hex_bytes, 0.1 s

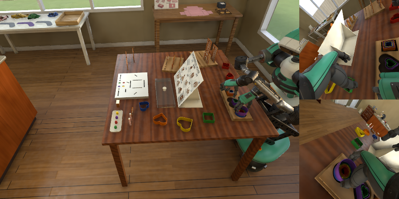R 643 970 923, 0 100 1, -97 0 -24, 74, tips 15 1 125, 24 90 125, 6 90 125, -10 42 56, -22 42 51. L 521 836 962, 0 100 0, 59 0 -81, 77, tips 15 -1 125, 24 -93 126, 6 -93 125, -10 -40 66, -21 -40 59. Base. Camera 1033, -2 68 73, 100 3 0

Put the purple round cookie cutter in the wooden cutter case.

8007F383180080080062A80080080080080080080080080080080080080080080080080080080080080032C800800800800800800800800800800800800800800800800800800
